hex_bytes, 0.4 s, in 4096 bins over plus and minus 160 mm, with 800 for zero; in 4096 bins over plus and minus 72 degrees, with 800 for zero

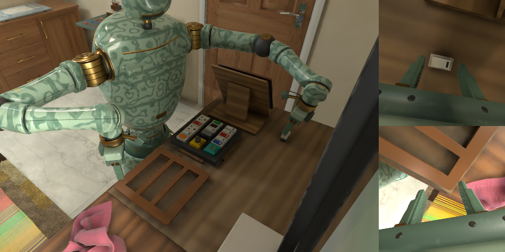R -227 629 547, 0 100 0, 13 0 -99, 57. L 396 662 787, -21 97 15, 59 0 80, 57. Base. Camera 740, -1 64 77, 100 1 0

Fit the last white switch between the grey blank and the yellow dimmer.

8008008008008008007C07B57FF91C7F47F17FC7B7800800800
